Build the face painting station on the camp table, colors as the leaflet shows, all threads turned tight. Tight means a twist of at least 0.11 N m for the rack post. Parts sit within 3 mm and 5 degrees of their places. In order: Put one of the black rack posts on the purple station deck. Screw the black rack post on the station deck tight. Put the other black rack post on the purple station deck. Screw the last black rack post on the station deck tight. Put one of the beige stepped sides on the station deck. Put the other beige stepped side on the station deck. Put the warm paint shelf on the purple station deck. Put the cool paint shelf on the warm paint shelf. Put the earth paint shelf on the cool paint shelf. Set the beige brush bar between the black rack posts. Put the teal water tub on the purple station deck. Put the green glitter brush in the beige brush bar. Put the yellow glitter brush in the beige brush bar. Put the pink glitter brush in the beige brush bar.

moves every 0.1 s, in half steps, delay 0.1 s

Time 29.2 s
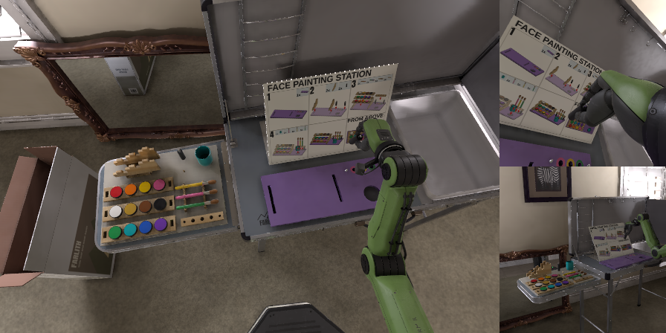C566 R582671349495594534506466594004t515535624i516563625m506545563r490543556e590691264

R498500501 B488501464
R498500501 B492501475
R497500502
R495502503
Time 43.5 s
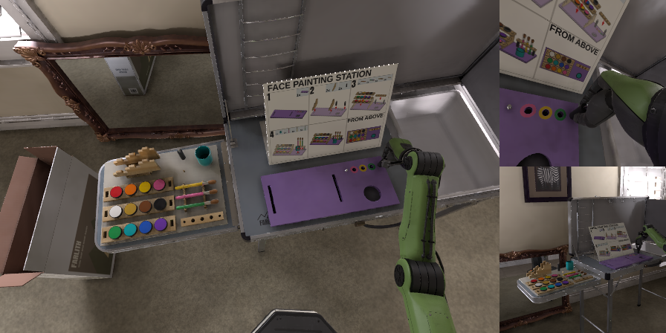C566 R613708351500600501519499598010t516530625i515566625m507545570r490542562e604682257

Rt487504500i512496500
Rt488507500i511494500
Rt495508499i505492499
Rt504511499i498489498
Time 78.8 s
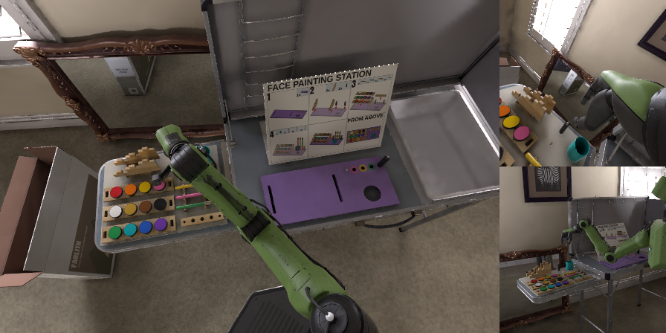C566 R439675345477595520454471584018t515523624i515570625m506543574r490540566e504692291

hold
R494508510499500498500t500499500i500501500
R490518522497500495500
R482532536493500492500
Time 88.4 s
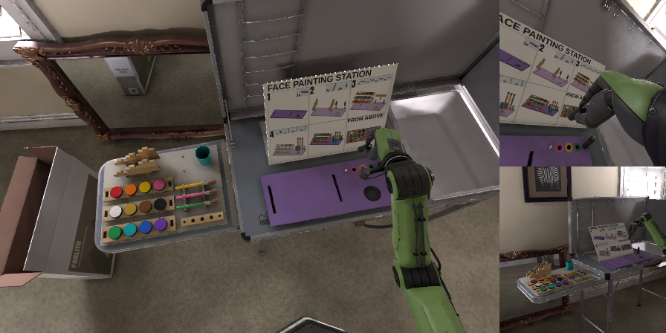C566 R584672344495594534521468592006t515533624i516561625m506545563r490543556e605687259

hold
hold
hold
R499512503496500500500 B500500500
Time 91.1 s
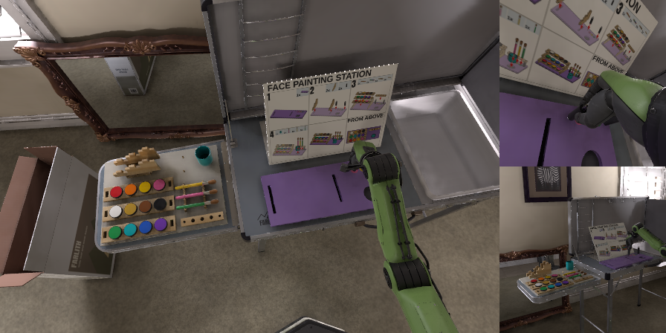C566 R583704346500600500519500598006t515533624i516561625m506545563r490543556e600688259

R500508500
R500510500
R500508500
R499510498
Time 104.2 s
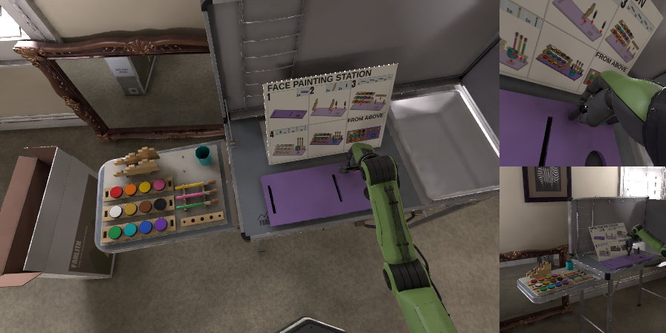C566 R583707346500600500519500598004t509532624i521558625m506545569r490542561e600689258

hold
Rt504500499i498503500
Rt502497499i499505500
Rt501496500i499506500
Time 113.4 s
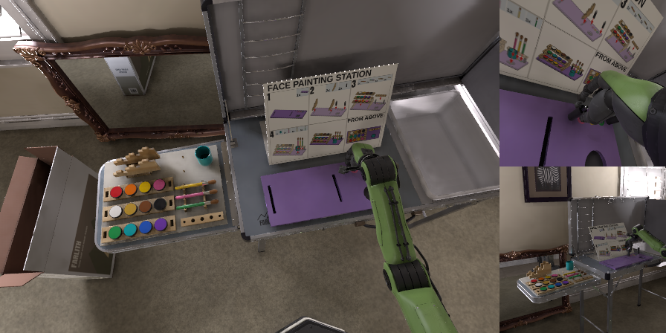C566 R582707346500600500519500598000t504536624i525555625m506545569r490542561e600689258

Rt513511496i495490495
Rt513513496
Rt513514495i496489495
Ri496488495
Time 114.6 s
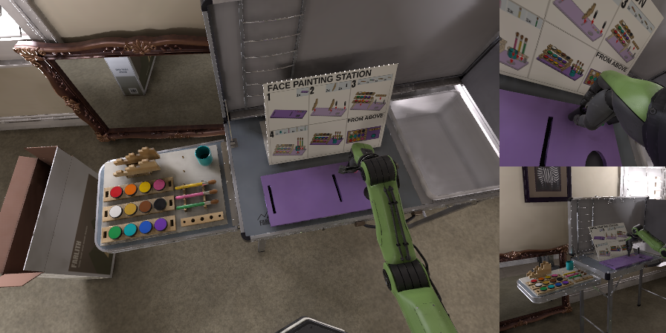C566 R582707346500600500519500598012t515528624i516565625m506545569r490542561e600689258

Rt488507500i510494500
Rt497509499i504492499
Rt506512499i497489498
Rt512514498i493486496
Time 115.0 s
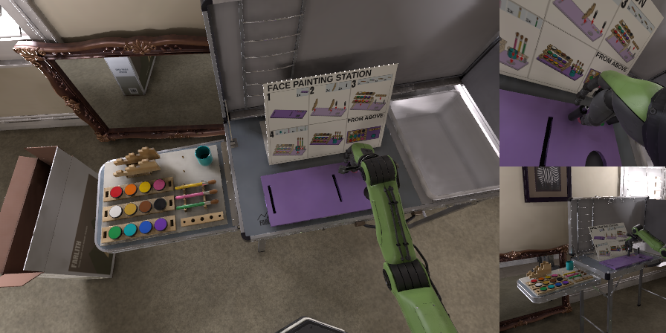C566 R582707346500600500519500598003t501534624i529558625m506545569r490542561e600689258

Rt513510499i494490497
Ri495491496
Rt512509498
Rt513511496i496491495
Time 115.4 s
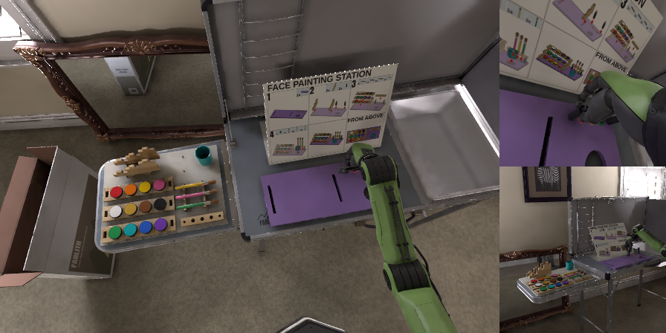C566 R582707346500600500519500598000t505536625i525555625m506545569r490542561e600689258

Ri496490495
Rt512513495i495489495
Rt512515495
Rt511516494
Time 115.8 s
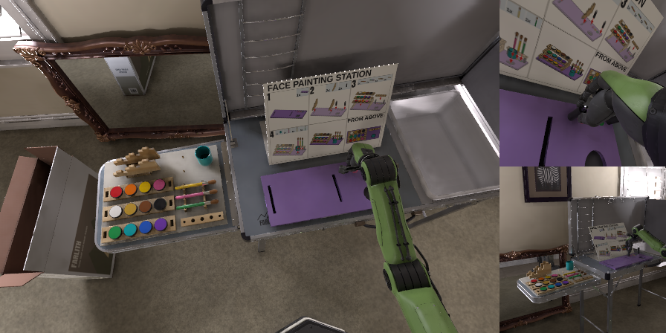C566 R583707346500600500519500598004t509533624i521558625m506545569r490542561e600689258

Rt510517494i499487495
Rt505516495
Rt504509497i500494497
Rt503499499i499503500
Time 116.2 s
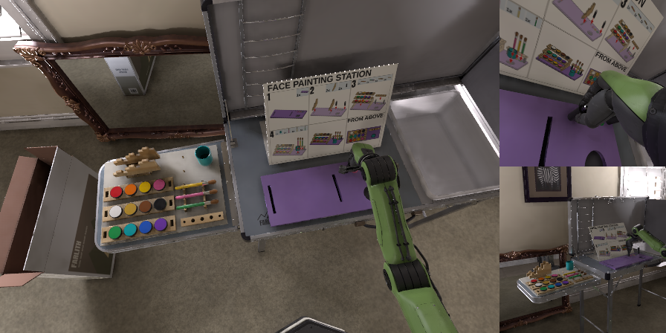C566 R583707346500600500519500598006t513531624i516559625m506545569r490542561e600689258

Rt504496499i499506500
Rt503497500
hold
Rt499499500i500501500
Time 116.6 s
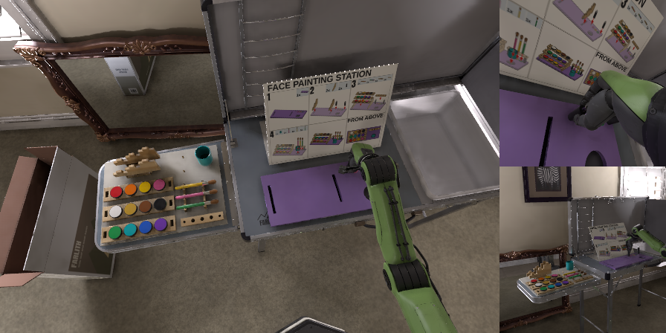C566 R582707346500600500519500598012t516528624i515564625m506545569r490542561e600689258

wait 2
Rt500500501i500501501m500500502r500499503
Rt500500501r500499504
Ri500500501m500499504r500499504
Rt500505500i500495500r500499502
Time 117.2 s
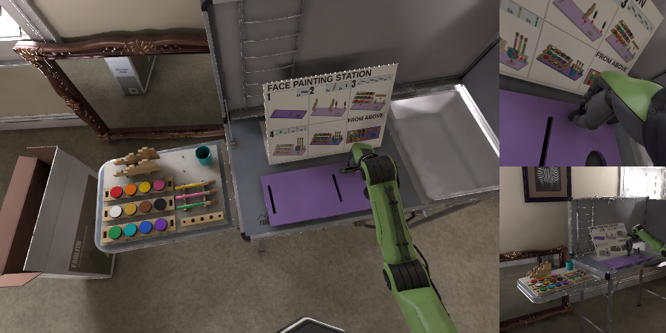C566 R582707346500600500519500598014t515527624i515567626m506545571r490541564e600689258

Rt499506500i500494500
Ri500493500
Rt499500500i501494500
Rt500504499i500496499
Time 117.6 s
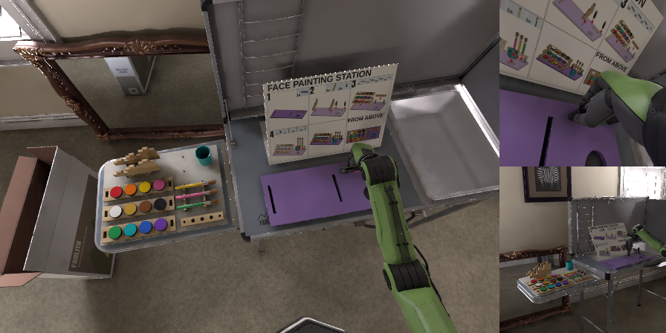C566 R582707346500600500519500598008t515530625i515562626m506544574r490540566e600689258

Rt501510497i502491497m500500499r500500499
Rt501516495i502487495m500500497r500500497
Rt501517495i502486495
Rt501516495m500500497r500500497
Rt501515495m500500497r500500497
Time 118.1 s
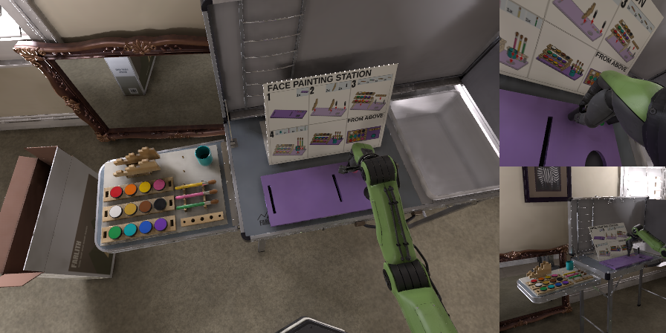C566 R582707346500600500519500598006t515531624i516560626m506544571r490540563e600689258

Rm500500497
Rm500500497r500500497
hold
Rm500500497r500501497
hold
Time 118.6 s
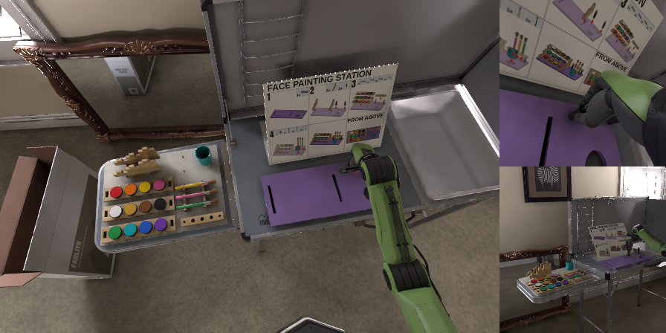C566 R582707346500600500519500598006t515531624i516560626m507544567r490540559e600689258

hold
Rm500500497r500501498
hold
hold
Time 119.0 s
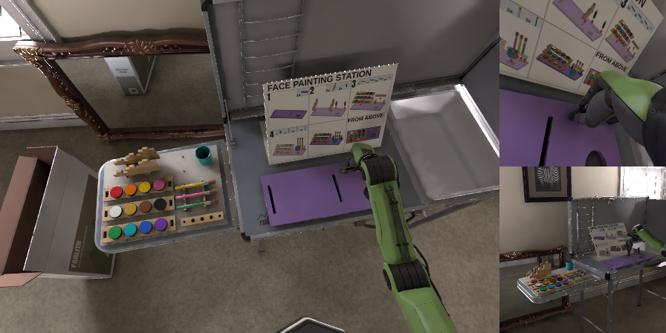C566 R582707346500600500519500598006t515531624i516560626m507544564r490542557e600689258

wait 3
Rt501510497i502490497m500500501r500500501
Rt500497500i500503500m500500502r500499502
Rt499495500i501505500m500500503
Rt495497500i504504500r500499502
Rt490501500i509500500m500500502r500500502
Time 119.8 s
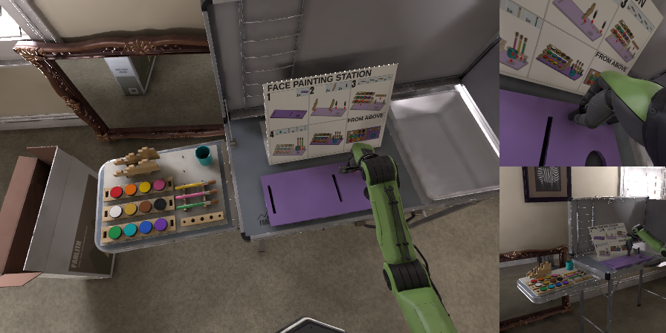C566 R582707346500600500519500598010t515529624i516562626m507544565r490541557e600689258

Rt488505500i512495500m500500502r500500502
Rt491507500i509493500r500500502
Rt498508500i502492499m500500502
Rt506512499i495488497r500500501
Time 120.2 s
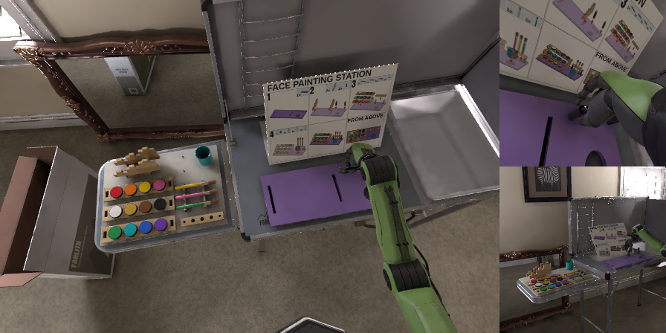C566 R582707346500600500519500598006t503531624i528560626m507544567r490541560e600689258

Rt511514497i493485495r500500501
Rt513509499i495490497
Rt513509498m500500501
Rt513510498i495490496
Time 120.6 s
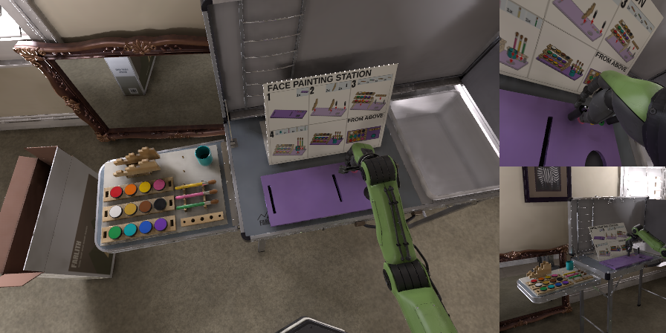C566 R582707346500600500519500598000t504536624i526554626m507544568r490541561e600689258

Rt513511497i495489495
Rt513513496i495488494r500500501
Rt512514495i495488494
Rt512515494
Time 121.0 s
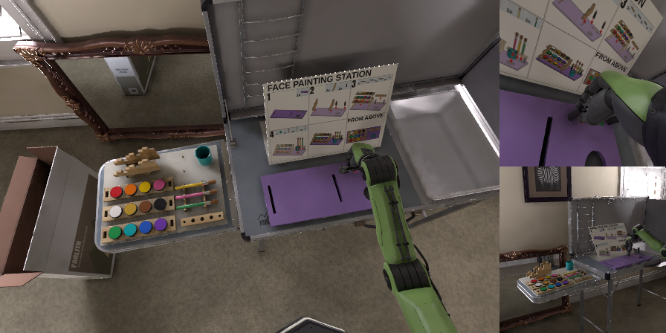C566 R583707346500600500519500598003t508533625i522557626m507544569r490541561e600689258

Rt511516494
Ri500485495
Rt504500500i499501500
Rt502497500i499504500
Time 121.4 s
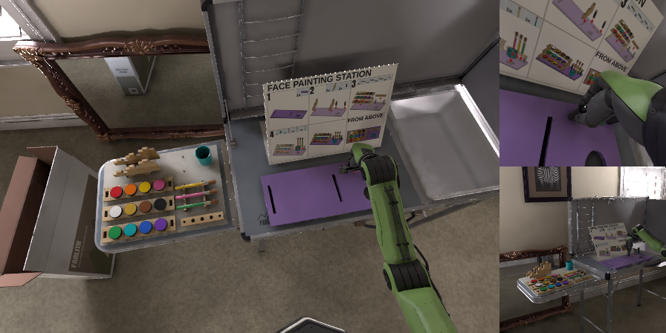C566 R583707346500600500519500598006t515531625i516559626m507544569r490541562e600689258

Rt501496500i499505500
Rt498497500i502503500
Rt491500500i507501500
Rt487504500i512497500
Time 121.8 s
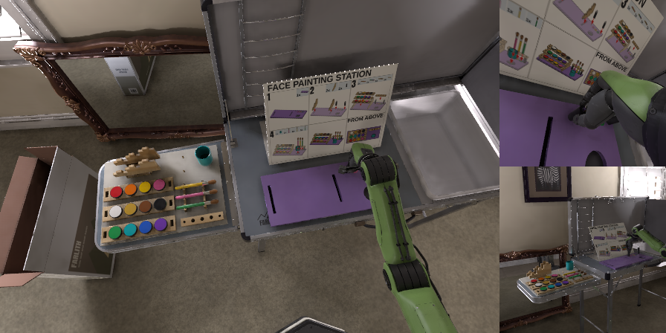C566 R582707346500600500519500598012t516527625i516564626m507544569r490541562e600689258

Rt487507500i511494500
Rt494508499i506493499
Rt503511499i498489498
Rt511514498i494486496
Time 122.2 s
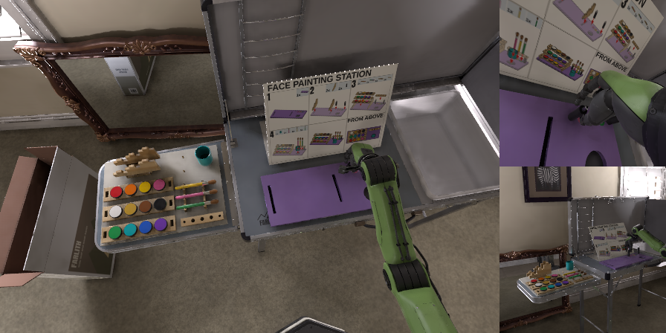C566 R582707346500600500519500598004t502533625i529559626m507544569r490541562e600689258

Rt512514497i494486495
Rt513508499i495490497
Rt513508498i495490496
Rt512509497i494490495
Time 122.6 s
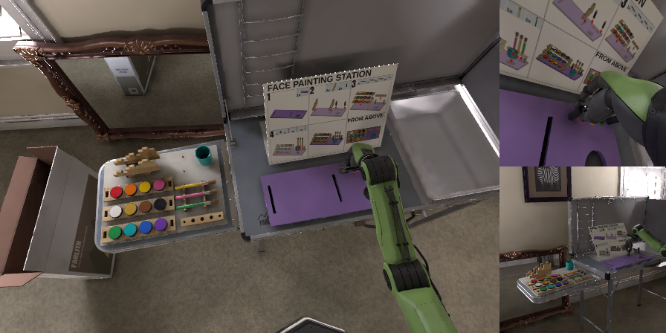C566 R583707346500600500519500598000t505537624i526554625m507544569r490541562e600689258

Rt512512496
Rt512513495i495488494
Rt512515495
Ri497486495
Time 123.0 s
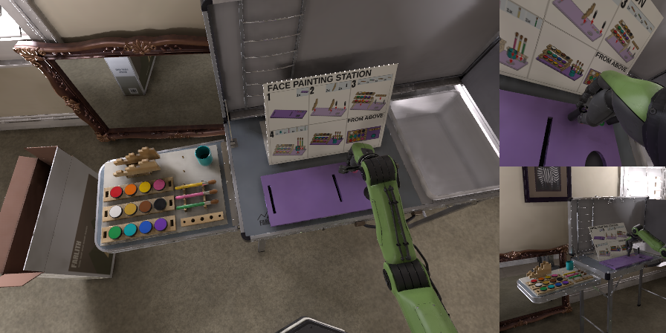C566 R582707346500600500519500598004t509532625i521558626m507544569r490541562e600689258

hold
Rt508518494i501485495
Rt503499499i500503500
Rt501496500i499505500
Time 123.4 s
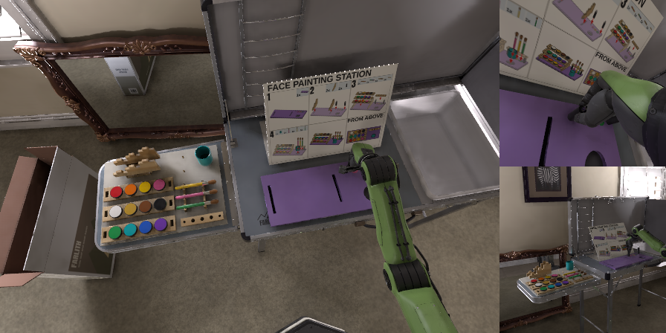C566 R583707346500600500519500598006t515531625i516559626m507544569r490541562e600689258

Rt499496500i500505500
Rt494498500i505502500
Rt489502500i511498500
Rt487506500i513495500
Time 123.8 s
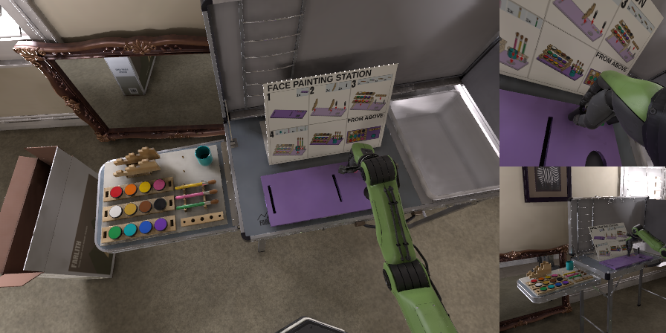C566 R582707346500600500519500598012t514527625i517564626m507544569r490541562e600689258

Rt491507499i508493499
Rt500509499i501491498
Rt508513498i495487496
Rt511514498i493485496
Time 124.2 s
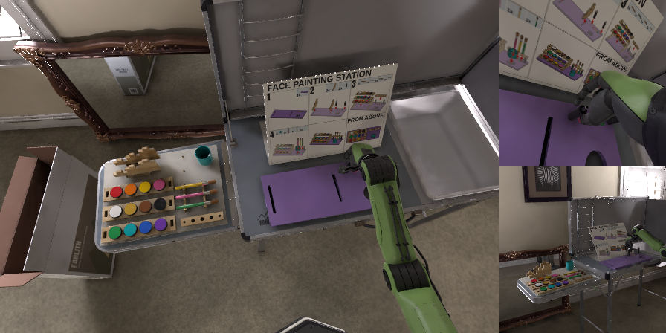C566 R582707346500600500519500598001t502534624i528557625m507544569r490541562e600689258

Rt513510499i495490497
Ri495491496
Rt513510497i495490495
Rt513512496i495490495
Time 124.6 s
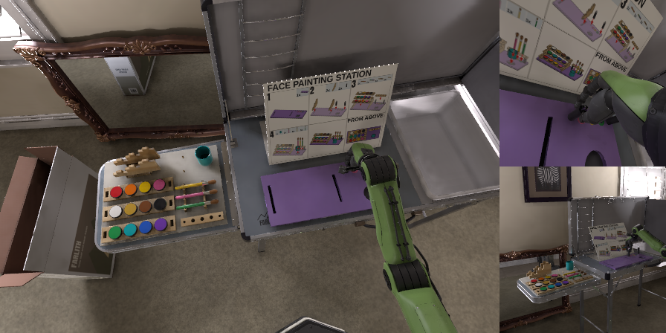C566 R582707346500600500519500598000t505535625i526554626m507544569r490541562e600689258

Ri495489495
Rt512514495i495488494
Rt512515495
hold
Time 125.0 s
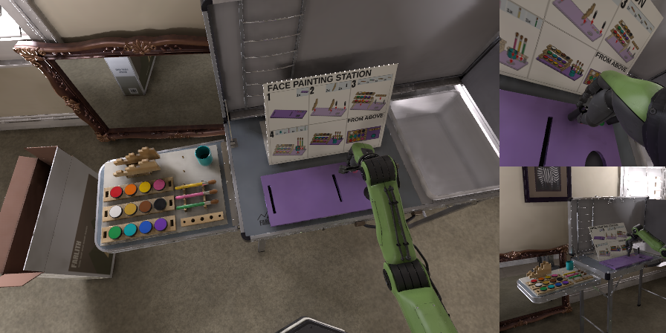C566 R582707346500600500519500598004t510532625i520558626m507544569r490541562e600689258

Rt509517494i500485495
Rt503500499i498502500
Rt502497499i498505500
Rt501496500
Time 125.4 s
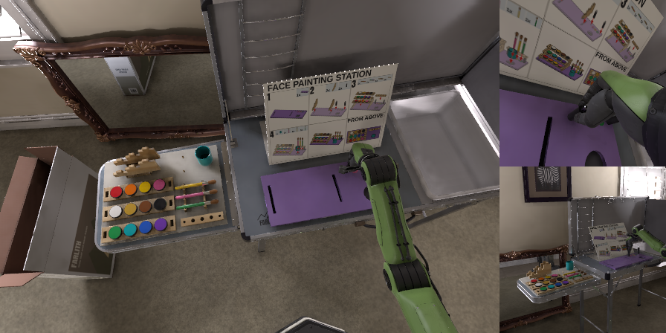C566 R583707346500600500519500598007t516531625i516560626m507544569r490541562e600689258

Rt496497500i502503500
Rt490500500i508500500
Rt487504500i512496500
Rt488507500i511494500
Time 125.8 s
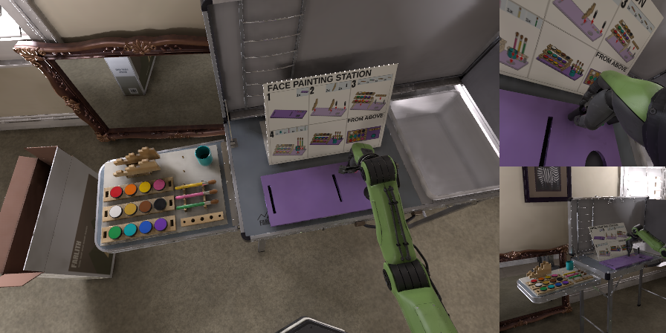C566 R582707346500600500519500598012t512527624i519564626m507544569r490541562e600689258

Rt496509500i504492500
Rt505512499i497489498
Rt511514498i493485496
Rt513509499i494489496
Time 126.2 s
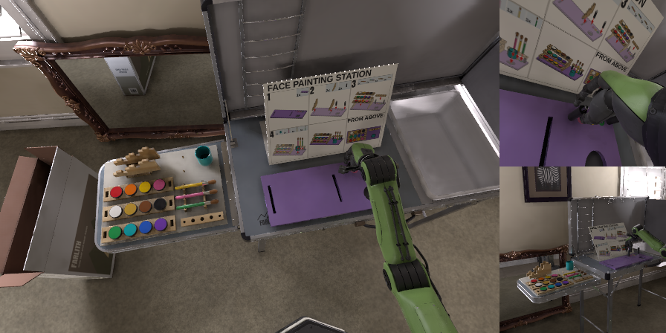C566 R582707346500600500519500598000t503536624i527555626m507544569r490541562e600689258

Rt513509498
hold
Rt513511497i496489495
Rt512513496i495489494
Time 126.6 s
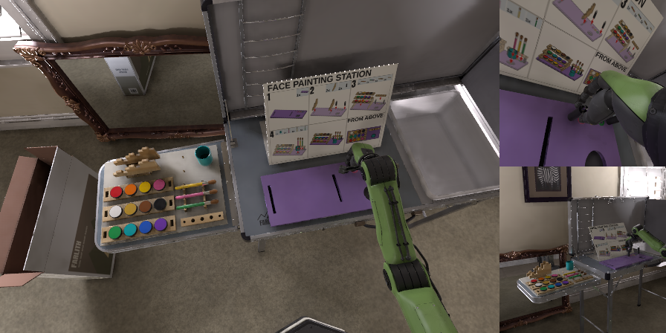C566 R582707346500600500519500598001t506534625i525555626m507544569r490541562e600689258

Rt512514495i495488494
Rt512515495i496487494
Ri497486495
hold
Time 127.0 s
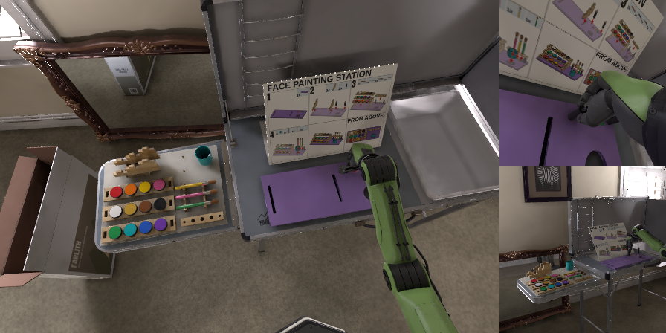C566 R582707346500600500519500598005t511532625i519559626m507544569r490541562e600689258

Rt504500499i498501500
Rt502498499i500503500
Rt502496500i500505500
Rt499497500i501504500
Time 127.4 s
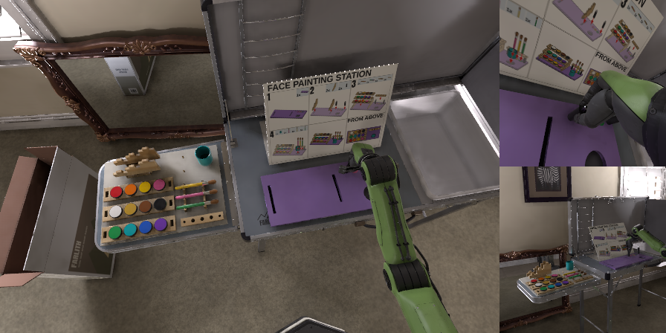C566 R583707346500600500519500598008t515529625i515561626m507544569r490541562e600689258

Rt493499500i506501500
Rt488503500i511497500
Rt487506500i512494500
Rt492508499i507493499
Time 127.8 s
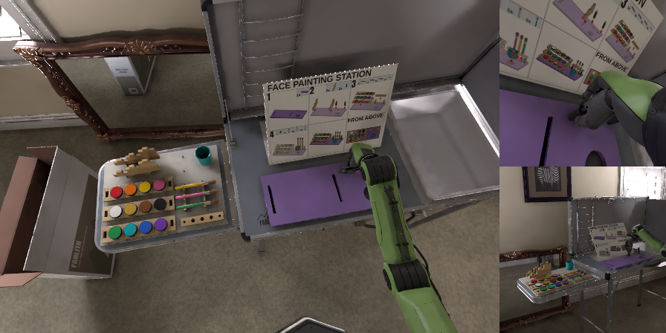C566 R582707346500600500519500598011t510528625i522563626m507544569r490541562e600689258

Rt501510499i499490498
Rt509513498i494487496
Rt512514497i493486495
Rt513509499i495490497
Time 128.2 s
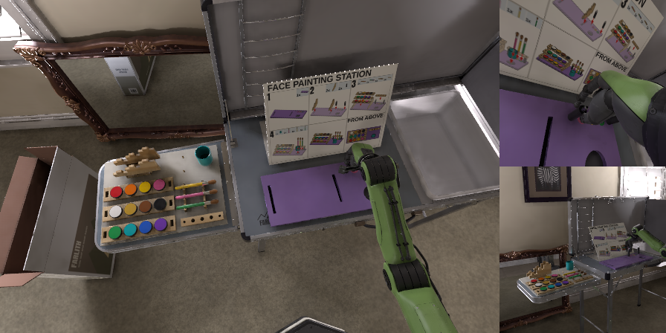C566 R582707346500600500519500598000t503536624i527554625m507544569r490541562e600689258

Rt513509498
Rt513510498i496490496
Rt512512496i495489494
Rt512513496i495488494
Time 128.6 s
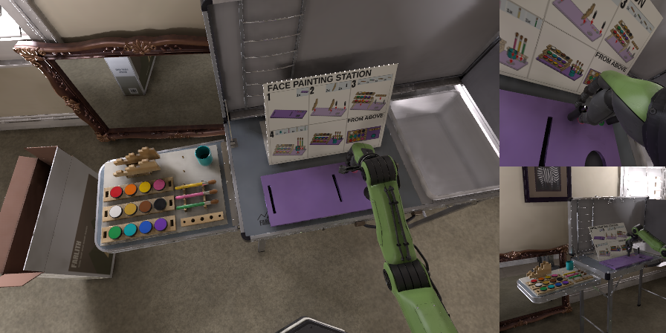C566 R583707346500600500519500598001t507534625i524556626m507544569r490541562e600689258

Rt512515495i496487494
Ri497486495
Rt511517495
Rt510517494
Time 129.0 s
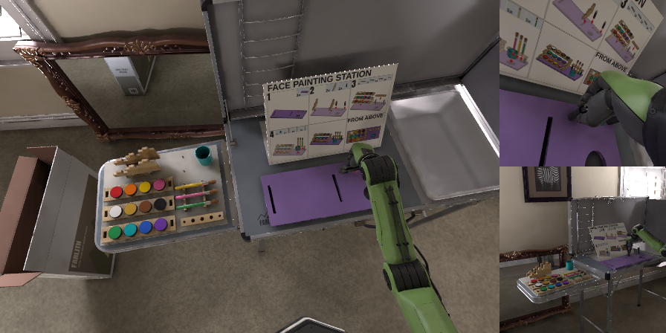C566 R582707346500600500519500598005t511532625i518559626m507544569r490541562e600689258

Rt506499500i499502500
Rt506496500i499505500
Rt504496500i499505500
Rt497498500i504503500
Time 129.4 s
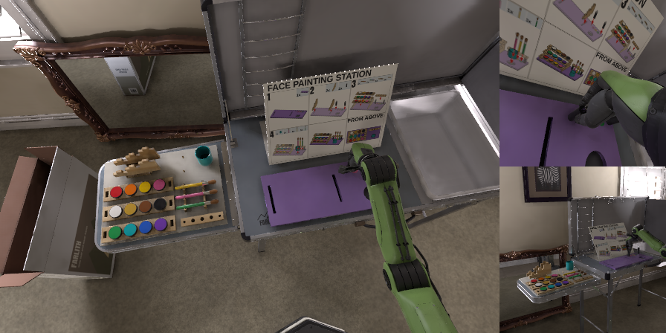C566 R582707346500600500519500598009t515529625i516561626m507544569r490541562e600689258

Rt489501500i509499500
Rt486505500i512495500
Rt490507499i509493499
Rt498509499i503492499
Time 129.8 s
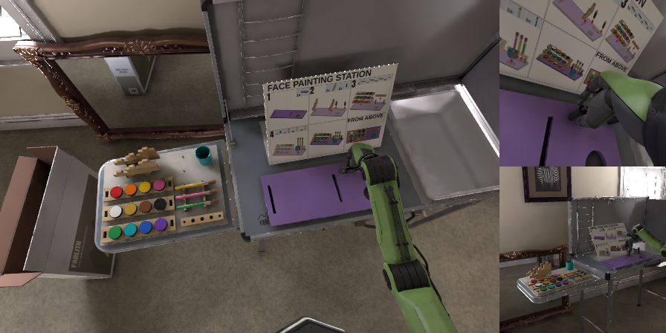C566 R582707346500600500519500598010t506529625i524562626m507544569r490541562e600689258

Rt507512499i496489497
Rt511514498i493486496
Rt513509499i494490497
Rt513509498
